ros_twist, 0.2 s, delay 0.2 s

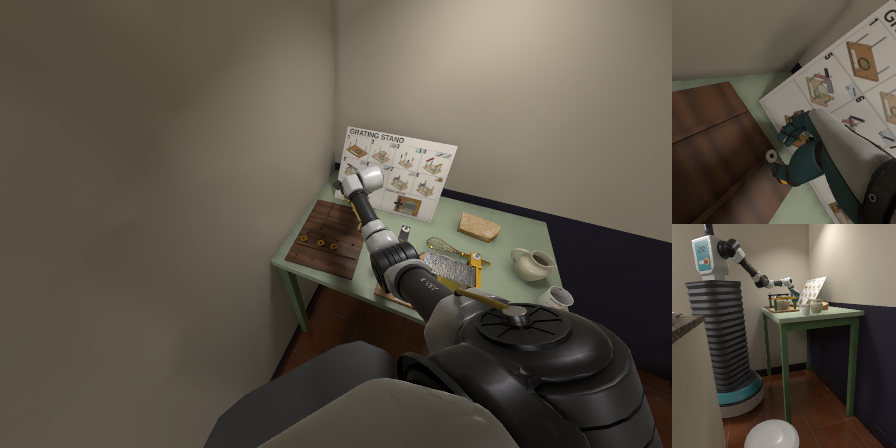R 630 -400 915, -1 0 -100, 95 -32 -1, 33, tips 15 23 124, 24 71 125, 6 71 125, -10 40 66, -21 39 60. Base. Head -26 49. Camera 64 -38 1548, 59 -28 -75, -43 -90 0

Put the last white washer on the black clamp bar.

twist: {linear: {x: -0.002, y: 0.003, z: -0.076}, angular: {x: 0.00, y: 0.00, z: 0.00}}
gripper: {position: 0.033}
thumb: {thumb_x: 0.000, thumb_y: 0.000, thumb_z: 0.000}
index: {index_x: 0.000, index_y: 0.000, index_z: 0.000}
middle: {middle_x: 0.000, middle_y: 0.000, middle_z: 0.000}
ring: {ring_x: 0.000, ring_y: 0.000, ring_z: 0.000}
little: {little_x: 0.000, little_y: 0.000, little_z: 0.000}
cmd_vel: {linear: {x: 0.000, y: 0.000}, angular: {z: 0.00}}
head: {pan: 0.00, tilt: 0.00}
